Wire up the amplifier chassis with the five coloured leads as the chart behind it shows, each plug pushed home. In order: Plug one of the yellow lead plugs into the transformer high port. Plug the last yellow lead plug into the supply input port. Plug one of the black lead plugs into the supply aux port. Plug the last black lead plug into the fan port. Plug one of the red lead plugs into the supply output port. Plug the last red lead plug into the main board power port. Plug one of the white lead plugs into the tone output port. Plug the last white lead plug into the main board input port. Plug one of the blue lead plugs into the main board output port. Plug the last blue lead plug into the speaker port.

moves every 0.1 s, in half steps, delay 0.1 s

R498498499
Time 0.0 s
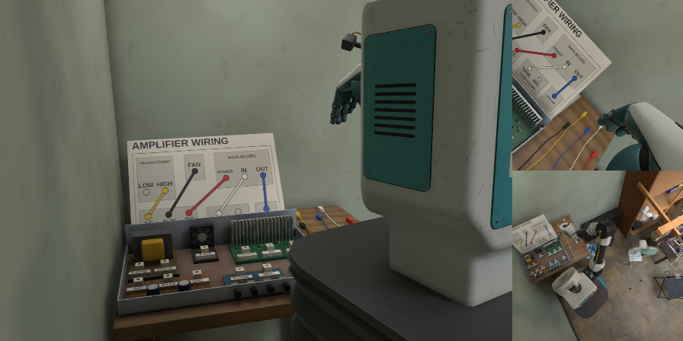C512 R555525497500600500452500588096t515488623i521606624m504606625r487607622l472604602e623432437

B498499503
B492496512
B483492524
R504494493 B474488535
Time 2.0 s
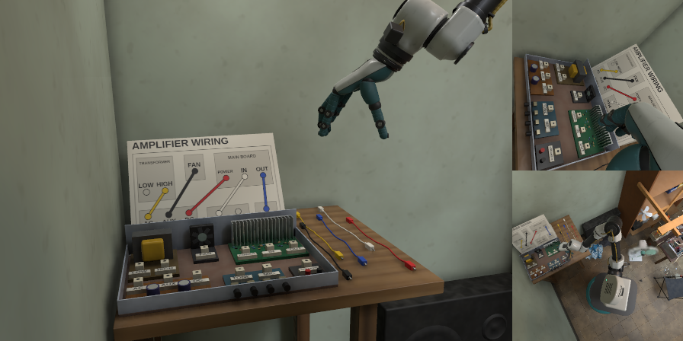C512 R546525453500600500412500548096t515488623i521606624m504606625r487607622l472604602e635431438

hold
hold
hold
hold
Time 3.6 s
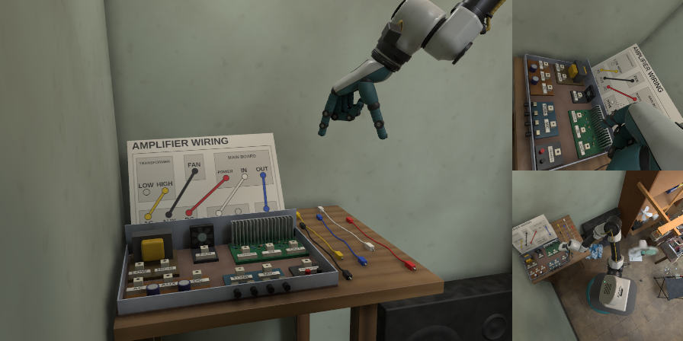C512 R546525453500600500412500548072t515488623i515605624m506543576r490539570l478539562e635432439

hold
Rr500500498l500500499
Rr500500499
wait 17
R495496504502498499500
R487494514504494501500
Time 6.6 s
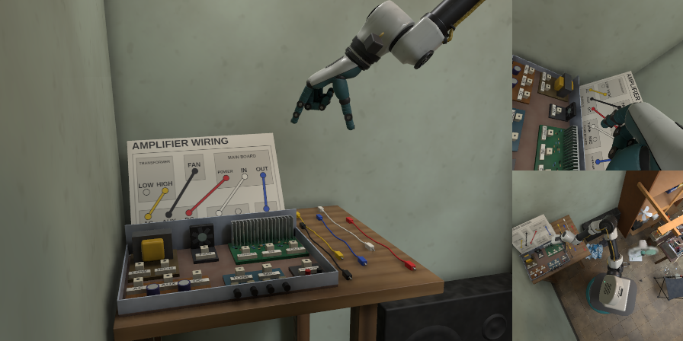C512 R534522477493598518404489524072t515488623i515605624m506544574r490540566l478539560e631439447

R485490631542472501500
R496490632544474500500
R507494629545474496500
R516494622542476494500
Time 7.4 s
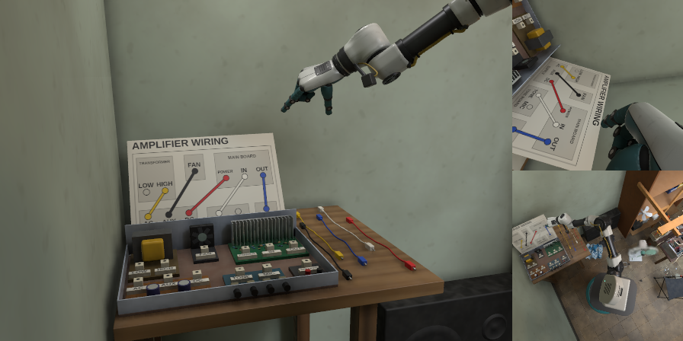C512 R533519527483577562402492483072t515488623i515605624m506544574r490540566l478539560e626455460

R522494548521492494500
R514494529513494496500
hold
R502494499
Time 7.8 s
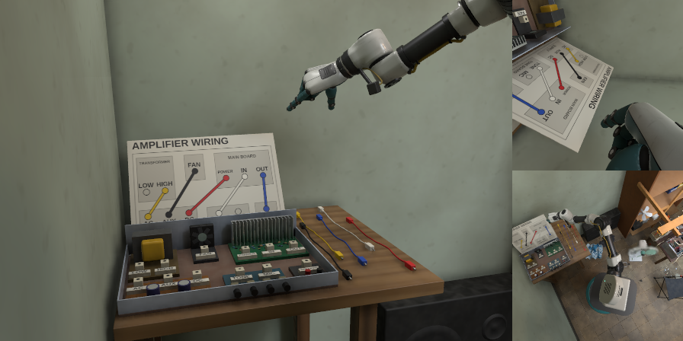C512 R537519539482568571403500476072t515488623i515605624m506544574r490540566l478539560e627459462

hold
hold
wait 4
R502494493502500499500
hold
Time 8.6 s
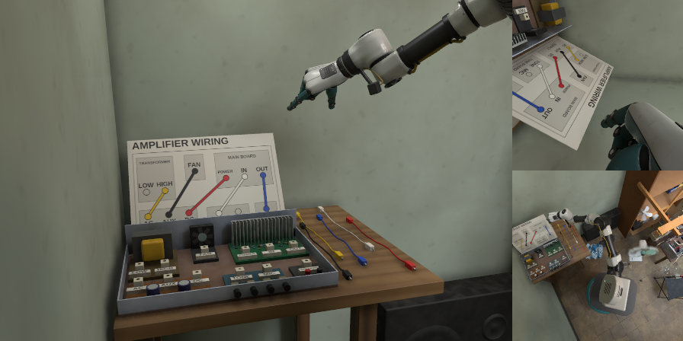C512 R537518540482567572403500476072t515488623i515605624m506544574r490540566l478539560e627460462

hold
hold
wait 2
R499498496
R499508496e499514502
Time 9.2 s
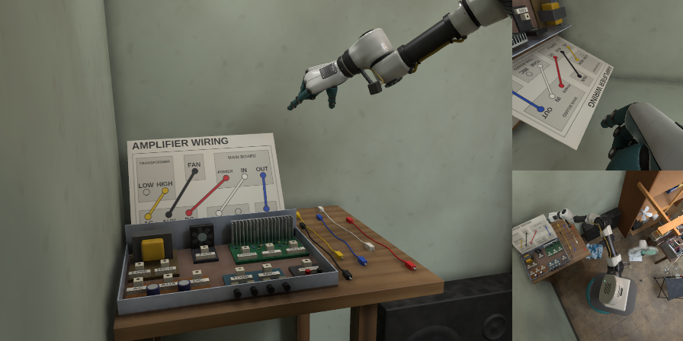C512 R537518539482567572403500476072t515488623i515605624m506544574r490540566l478539560e627459462

R499522496e500530506
R501540496e505550509
R499550496e505560511
R499558496500500500500e501564512
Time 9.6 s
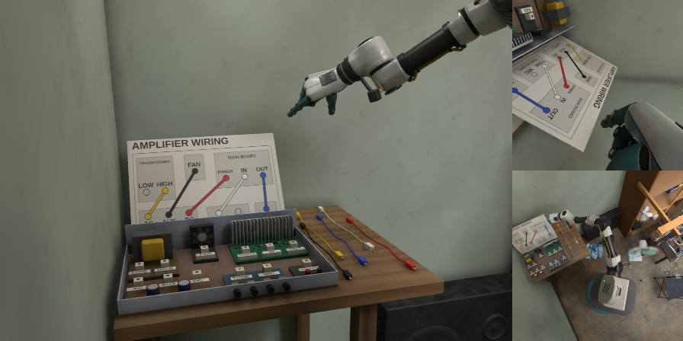C512 R537524539483567572403501476072t515488623i515605624m506544574r490540566l478539560e627464463

R499562496e499564511
R499554496e503564512
R501550498500500500500e506564513
R501542498e506562513
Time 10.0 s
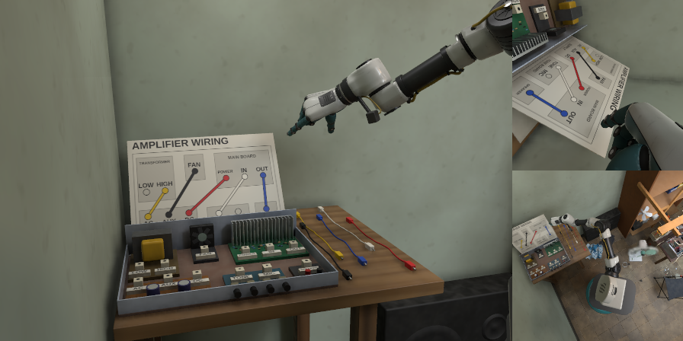C512 R537536539483567572403501476072t515488623i515605624m506544574r490540566l478539560e628475464

R501542498e505558511
R501538496e507556509
R501542496e507558509
R503540497e507558509
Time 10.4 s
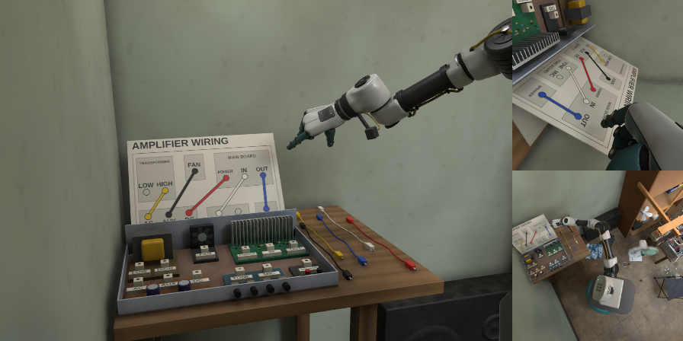C512 R536546539483567572403501476072t515488623i515605624m506544574r490540566l478539560e629487466

R503538497e507556509
R503534497e508554508
R505534495e508554508
R504526493501500502500e510552507
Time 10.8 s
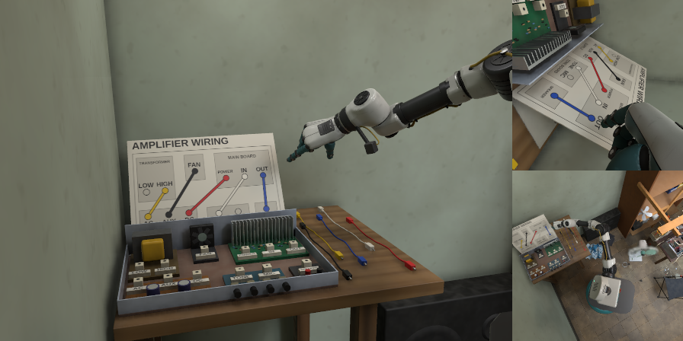C512 R536555540483567572403501476072t515488623i515605624m506544574r490540566l478539560e630497468

R505512495e511540503
R504498493e507522502
hold
hold
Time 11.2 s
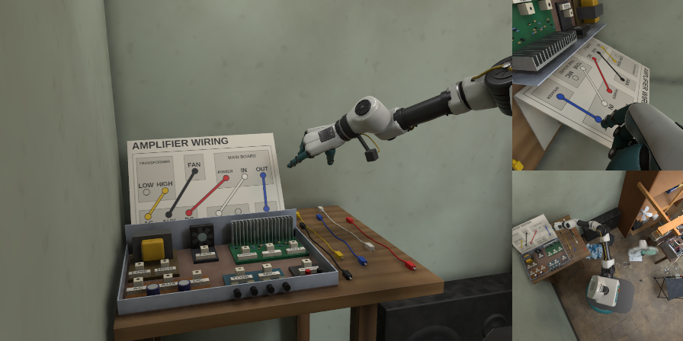C512 R537557539482567572403500476072t515488623i515605624m506544574r490540566l478539560e632505468

R503498495
hold
hold
hold
